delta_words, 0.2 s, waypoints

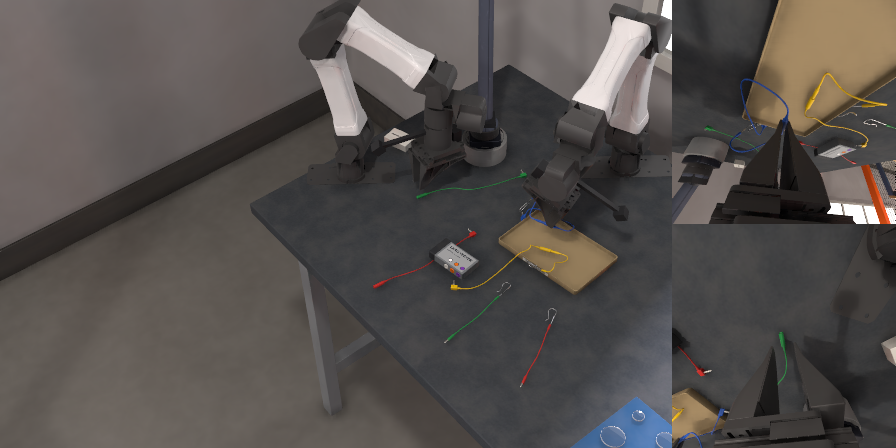R 64 1297 1416, -3 100 -1, -42 0 91, 26. L 321 1288 1259, -34 91 22, -57 -2 -82, 6. Camera 1343, -6 70 71, 100 9 0

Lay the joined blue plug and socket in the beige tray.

R right 2 down 1 near 1 tipaway 0 close 1 L close 6
